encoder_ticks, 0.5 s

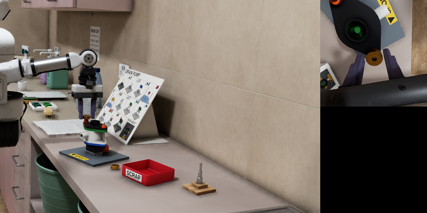R joints -90 105 73 104 71 101 75, 622 265 1063, 1 0 -100, -100 6 -1, 36. Torso joints 615. Base. Camera -60 -1390 1434, 51 84 -18, 86 -51 6
1029,3247,2883,3226,2853,3201,2900,36,615,0,0,2048

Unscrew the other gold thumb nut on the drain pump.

1034,3243,2880,3223,2857,3210,3609,36,615,0,0,2048
